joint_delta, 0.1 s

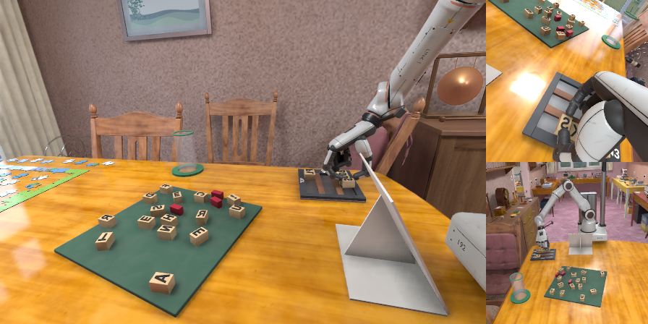R joints 73 28 112 30 59 -119, 314 -398 38, -10 20 -98, 100 2 -9, 16, tips 24 40 155, 25 91 157, 9 64 89, -15 61 79, -31 60 72. Torso joints 578. Base. Camera 471 361 376, 23 -91 -35, -97 -23 -4

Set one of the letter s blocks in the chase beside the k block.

R500504498502498498485t501515494i502486494m500500500r500500500l501500500 B500500500
